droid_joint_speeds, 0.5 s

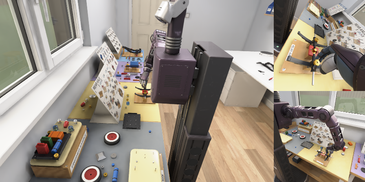R joints 4 102 -83 80 8 55 22, 146 -505 92, 1 0 -100, 42 91 0, 17, tips 13 24 104, 20 53 106, 5 54 105, -8 34 56, -18 33 50. Torso joints 698. Base. Camera 166 685 734, 3 -86 -50, -100 -6 3

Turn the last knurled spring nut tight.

[-0.02, -0.04, 0.14, -0.06, -0.33, 0.11, -0.03, 1.00, 0.002, 0.023, -0.009, -0.003, -0.017, -0.005, 0.000, -0.013, -0.005, 0.000, 0.000, -0.004, 0.000, 0.002, -0.004, 0.000, 0.000, 0.000, 0.000]
